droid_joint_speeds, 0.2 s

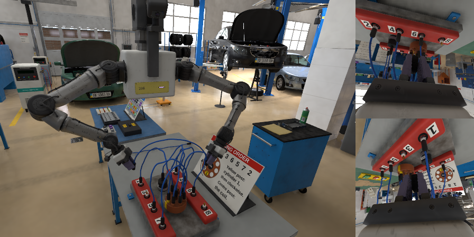R joints 57 59 -112 123 27 -29 27, 326 -186 243, 24 51 -83, -91 42 0, 17. L joints 66 54 -109 102 96 -29 -50, 437 217 249, 6 -56 -83, 99 12 0, 16. Torso joints 679. Base. Camera 1182 -300 849, -85 37 -37, 38 92 4

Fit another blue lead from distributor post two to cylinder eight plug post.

[-0.02, -0.16, 0.19, -0.42, 0.12, 0.34, 0.10, 1.00, -0.25, -0.47, 0.58, -0.94, 0.90, -0.33, -0.95, 1.00, 0.000, 0.000, 0.000, 0.00]
